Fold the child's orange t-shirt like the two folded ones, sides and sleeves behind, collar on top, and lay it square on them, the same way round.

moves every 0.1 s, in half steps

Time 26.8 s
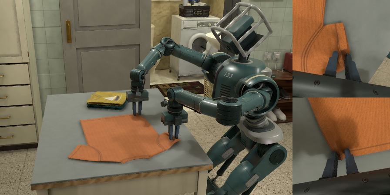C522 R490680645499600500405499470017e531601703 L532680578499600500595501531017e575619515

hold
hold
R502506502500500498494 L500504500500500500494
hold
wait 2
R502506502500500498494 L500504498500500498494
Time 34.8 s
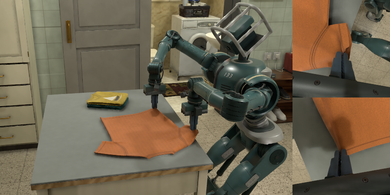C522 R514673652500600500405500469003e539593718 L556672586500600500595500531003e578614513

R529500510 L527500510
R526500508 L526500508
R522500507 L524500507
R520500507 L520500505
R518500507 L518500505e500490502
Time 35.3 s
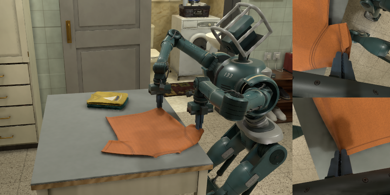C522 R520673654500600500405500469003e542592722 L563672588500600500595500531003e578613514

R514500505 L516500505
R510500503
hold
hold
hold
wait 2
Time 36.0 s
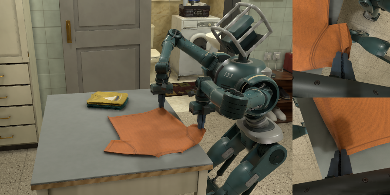C522 R523673655500600500405500469003e542592723 L565672588500600500595500531003e578612514

R500498500502498498500 L500494500500498498500
R500496500502498496500 L500488500500498496500
R498494500502498496500 L498484500502500496500
R498492500502500494500 L496482500502500494500
R498492498502500494500 L494480498502500494500
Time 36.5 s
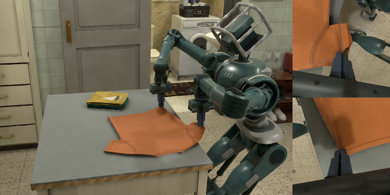C522 R522672655504600502405504469003e542592722 L564668588504600502595496532003e579611514

R496492498502500494500 L492480498500500494500
R496492498502500494500 L490480495502500494500
R494492500502500492500 L486480495502500492500
R492492498502500492500 L482478493502500492500
R492492498502500492500 L480478495502500492500
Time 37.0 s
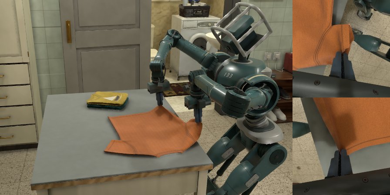C522 R521670654510599504406511469003e540592720 L561662587510599504594489531003e579610513

R490492495502500492500 L476480493502500492500
R488492495502500492500 L473480490502500492500
R486494495503500490500 L469482490502500492500
R486494495503500490500 L465482488503500490500
R482496495503500490500 L461486488503500490500
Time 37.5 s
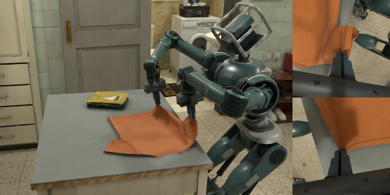C522 R518668653518598506407519469003e538593716 L552657584518598506593481531003e578610514

R482496495503500490500 L457488485503500490500
R480496495504500492500e490502473 L455490485502500492500
R478498493504500492500e490502471 L453492485502500492500e485498511
R478500493505500490500e488506471 L451496483503500490500e483498513
R478502493503500490500 L449498483505500490500
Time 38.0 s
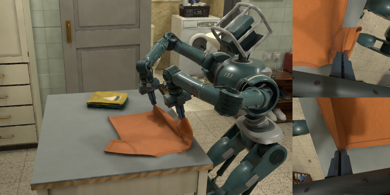C522 R512667652527596509409529470003e535595709 L540655580527596509591472530003e574611517

R478502493503500490500 L447504483505500490500
R478502493503500490500 L449506483503500490500
R478504493503500490500 L449510483503500490500
R478506493503500490500 L451512483502500492500
R480508493505500490500 L453516485502500492500
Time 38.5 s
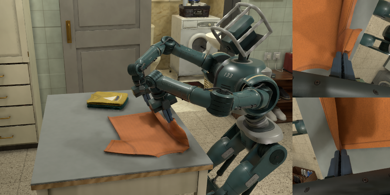C522 R506668650536593512412538471003e531599702 L527658576535593512588463529003e568614523

R482508493505500490500 L457518485503500490500
R482508495503500490500 L459522487503500490500e476500529
R484508495502500492500 L463522488502500492500e478490529
R486510495502500492500 L465522490502500492500
R488510495502500492500 L471524490502500492500
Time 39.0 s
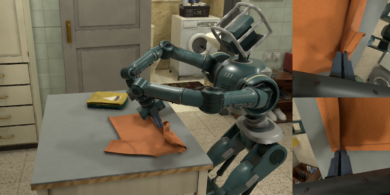C522 R502670648543589514416546472003e528604695 L517663573543589515584454528003e561614530

R488512495502500492500 L475526490502500492500
R490510497502500492500 L476524493502500494500
R492510498502500492500 L480524495502500494500
R494508498502500492500 L484524495502500492500
R496510498502500494500 L488522495502500492500
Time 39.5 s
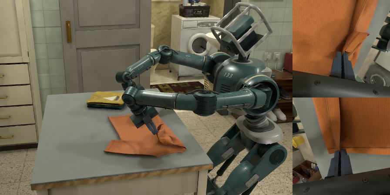C522 R500673648550585516419552473003e527609689 L512670571549585517581448527003e556619536

R496508498502500494500 L492522498502500494500
R496508500502500494500 L494520498502500496500
R498508500502500494500 L496520498502500496500
R498508500502500496500 L496516498500500496500
R500506500502500496500 L498514500500500496500
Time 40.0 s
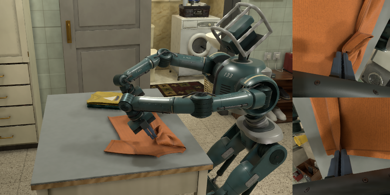C522 R500675647554583518422557474003e526613685 L511674570553583518579444526003e554623540

L498508500
L500504500500500498500
hold
hold
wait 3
R494500498 L498500500
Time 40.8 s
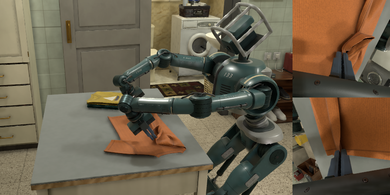C522 R500675647554582518422557474003e526614685 L511675570554582518578443526003e554624541

R490500495 L496500500500500502500
R488500493 L496500498
R488500493 L496500498
R488502493 L496500498500500502500
R490502493 L496500500
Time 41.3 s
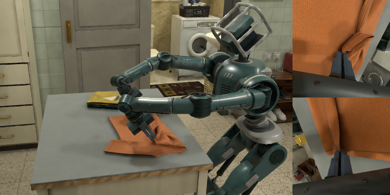C522 R496676646554582518422557474003e526616680 L510675570553583518579444526003e553624542

hold
hold
R500500500
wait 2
R500500500500500500519 L500500500500500500519
hold
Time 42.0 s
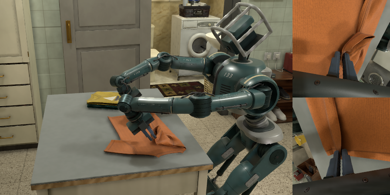C522 R496675646554582518422557475011e526616679 L509675570553583518579444526013e553624542

R500498500
hold
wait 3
R498500500
hold
R498502498 L498500500500500502500
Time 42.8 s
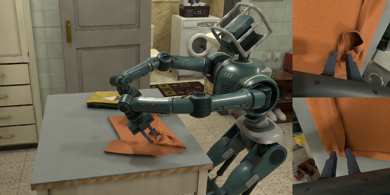C522 R496675646554582518422557475022e526616679 L509675570553583518579444526022e553624542

hold
R498500500 L496498498498500502500
R496500500 L496498498498500504500
R492500498498500504500 L492500498498500506500
R488500495498500506503 L490500495498500508503
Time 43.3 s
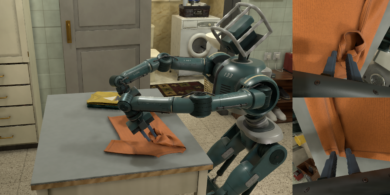C522 R495675645554583518422556474022e526617678 L508675570550585517581447527022e554623541

R486498495498500508500 L486498495497500510500
R484498495498500508500 L482496495497500512500
R482494495498500508500 L480496495495500512500
R480494493498500508500 L480496495495500510500
R480494493497500510500 L482494493497500510500
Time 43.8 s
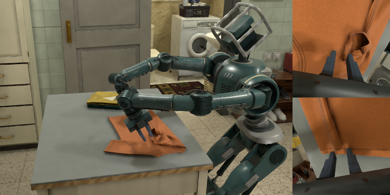C522 R491674644548586516418550473025e526616676 L504674568542590514585456528025e554621541

R480494493497500510503 L482492493497500512503
R480490495495500514500 L482490495495500514500
R482488493495500518500 L484488495495500514503
R482484495493500518500 L486484495495500514500
R482480493493500518503 L486480495495500514500
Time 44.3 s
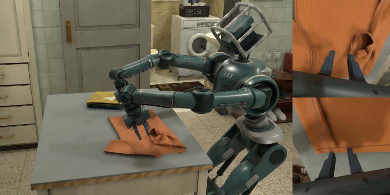C522 R486672642536592512412538471028e527612679 L500671567531594511590467530030e555618540

R480476495493500518500 L484476495495500514500
R480472493495500518500 L484472495495500514504
R480470493495500518500e509466513 L484468495495500516500
R480466493495500520503 L486468495495500516500
R482464495493500518500 L488464495495500514500
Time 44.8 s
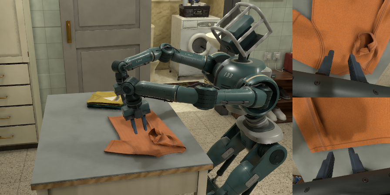C522 R481664640520598507407521470034e528604683 L496664565518598506593481531034e557613537

R484470495493500516500 L488468495495500512500
R490482497
L498496500500500502503
hold
hold
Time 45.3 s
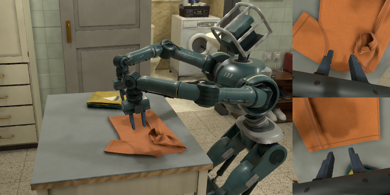C522 R478660640513599504406514469034e529601685 L494660565513599505594486531037e558611537

hold
hold
L529502512500500498492
L559502526500500498485e528488462
L570502530502500498500
L566502528502500496490
